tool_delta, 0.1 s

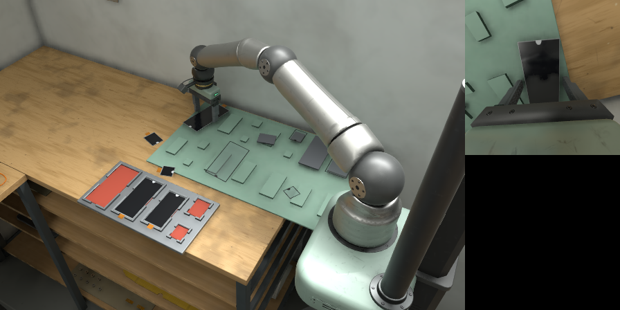R -107 959 1239, 0 100 0, -72 0 69, 83. Base. Camera 990, -1 69 73, 100 1 0

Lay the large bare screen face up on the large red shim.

R500500506500500500500 B500500500
